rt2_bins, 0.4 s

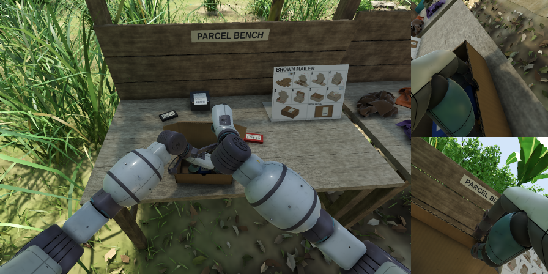R 677 -50 266, 65 -1 -76, 76 -2 65, 4, tips 22 46 153, 30 70 156, 5 70 154. L 606 3 22, 11 -1 -99, -6 100 -1, 94, tips 20 1 153, 29 -114 154, 6 -114 154. Base. Head 0 46. Camera 111 0 766, 70 0 -72, 0 -100 0

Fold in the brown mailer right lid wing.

0 121 128 146 128 139 128 187 128 119 128 128 139 127 128 138 128 128 128 128 128 128 128 61 128 128 128 128 128 128 128 128 128 128 128 128 128 128
